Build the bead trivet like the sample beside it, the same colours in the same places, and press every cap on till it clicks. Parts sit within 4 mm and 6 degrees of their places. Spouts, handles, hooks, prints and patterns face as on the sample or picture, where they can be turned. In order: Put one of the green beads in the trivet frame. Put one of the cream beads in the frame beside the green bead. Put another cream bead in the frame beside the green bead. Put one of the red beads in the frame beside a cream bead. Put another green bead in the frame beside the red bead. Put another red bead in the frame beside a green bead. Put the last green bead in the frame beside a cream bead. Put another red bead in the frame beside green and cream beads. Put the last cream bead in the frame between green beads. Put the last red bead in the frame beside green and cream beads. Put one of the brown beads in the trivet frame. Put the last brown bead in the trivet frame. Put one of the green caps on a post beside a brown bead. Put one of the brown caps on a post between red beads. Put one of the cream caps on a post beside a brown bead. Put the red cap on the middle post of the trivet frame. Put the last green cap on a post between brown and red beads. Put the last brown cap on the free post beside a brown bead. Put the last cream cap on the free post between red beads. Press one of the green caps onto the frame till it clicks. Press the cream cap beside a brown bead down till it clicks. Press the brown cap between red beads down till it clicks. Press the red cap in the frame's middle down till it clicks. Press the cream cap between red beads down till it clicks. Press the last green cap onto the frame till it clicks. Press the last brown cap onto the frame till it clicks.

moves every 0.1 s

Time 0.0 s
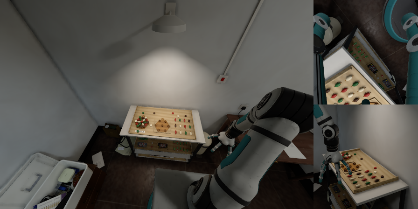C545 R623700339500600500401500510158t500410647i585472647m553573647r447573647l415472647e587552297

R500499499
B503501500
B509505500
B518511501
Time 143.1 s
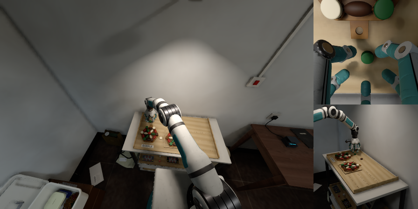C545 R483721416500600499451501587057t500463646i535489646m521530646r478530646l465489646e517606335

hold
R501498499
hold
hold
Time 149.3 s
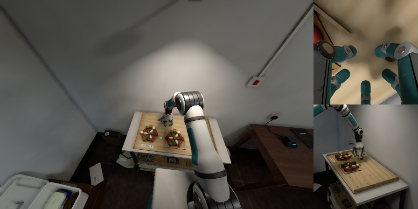C545 R524718404501600500535500594057t500463647i535489647m522530646r478530647l465489647e536581333

R483506534501507500500
R487507526501505500500
R491506517501503500500
R496503508
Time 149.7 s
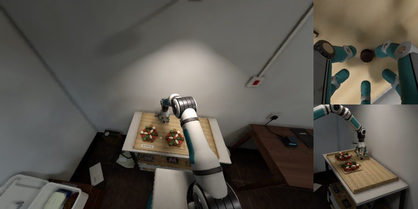C545 R518721415501600500541500591058t500463647i535489647m522530646r478530647l465488647e533592337

hold
hold
hold
R502509499500500501500t500502500i499501500m499499500r501498500l502501500
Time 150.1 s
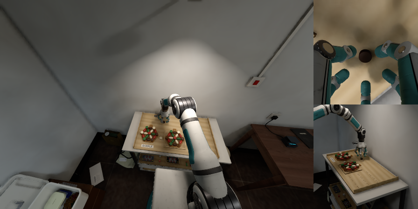C545 R518721415501600501541499591058t500463647i535489647m522530646r478530647l465488647e533593338

R502519499t500505500i495502500m497496500r503495500l505502500
R502521498t500508500i492503500m495494500r505493500l508503500
R501515499500501501500t500510500i490503500m494492500r506491500l510503500
R501509498t500511500i489503500m493491500r507491500l511503500
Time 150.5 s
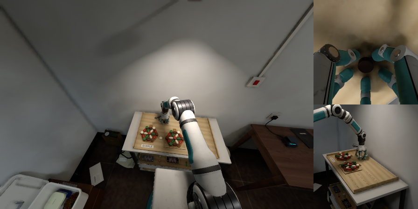C545 R518730415499600500542501591039t500473647i527492647m517523647r484522647l473491647e533599339

R501505499500500500500t500511500i489503500m493490500r507490500l512504500
Rt500505500i495502500m496494500r504495500l506502500
Rt500505500i495502500m497496500r504496500l506502500
Rt500502499i497501499m498498499r503497498l503501498
Rt500505497i493502496m496494496r505494496l507503496
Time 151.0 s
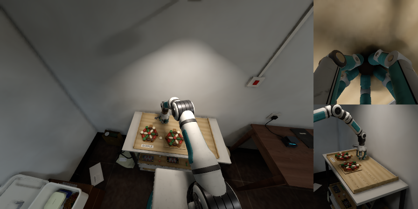C545 R519730415500600500542500591024t500481647i519494647m512517647r488516647l482494647e533600340

R500500498t500507496i490503494m494492494r507491494l509503494
R500491498t500506497i491503495m495493495r506492495l509503495
R501481497
R504473491500501500500
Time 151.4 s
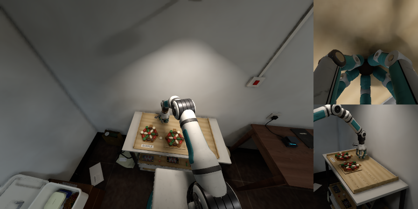C545 R519726414500600500542500591022t500481646i518494646m512516646r488515646l482494646e533597339

R508473483500503500500
R513478473500505500500
R517486465500506500500
R520492458500508500500
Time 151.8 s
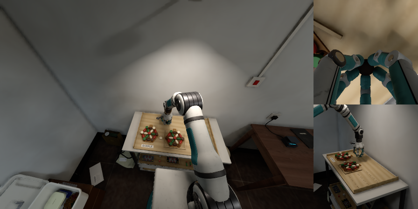C545 R524718402500600500549500587022t500481646i518494646m512516646r488515646l482494646e536582334

R522495454499509500500
R523497453499509500500
R523499453500508500500
R522499453500508500500
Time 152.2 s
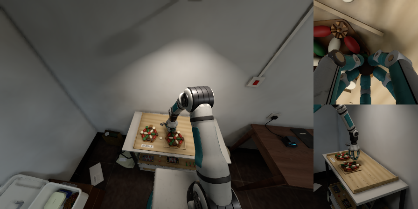C545 R534717382500600500560500580022t500481646i518494646m512516646r488515646l482494646e540570327

R522499453499509500500
R522499453499509500500
R523500454500508500500
R521502457500507500500
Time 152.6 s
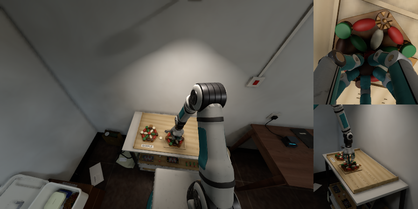C545 R544717362499600500570500572022t500481646i518494646m512516646r488515646l482494646e545562322

R519503461500507500500
R514503470500506500500t500506497l508502497
R510503479499504500500
R505502489
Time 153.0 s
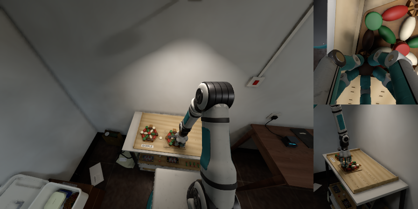C545 R549719351499600500575501566022t500481646i518494646m512516646r488515646l482494647e549559320

hold
R501499499
hold
R501500499
R500504499
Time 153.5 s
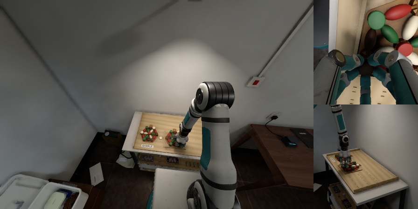C545 R549719351499600499575501566022t500481646i518494646m512516646r488515646l482494647e549559320

R500508499
R500509500
R501508499501500500500
R501506499
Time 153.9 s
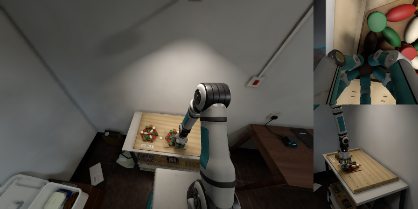C545 R549723351500600500575500566022t500481646i518494646m512516646r488515646l482494647e549562322

R501503499
R501501499
Ri492502496m496494497l508503495
hold
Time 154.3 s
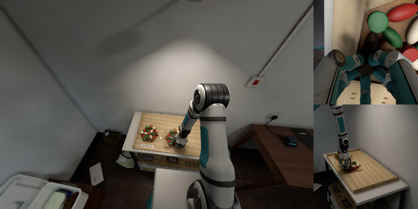C545 R549724351500600500575500566022t500481646i518494646m512516646r488515646l482494647e549563323

hold
R500500499t500503498i496501498m498497498r503496498l504501498
Rt500499500i499500500m499500500r500499500l500500501
R501500499i501500500m500501500r499500500l499500501
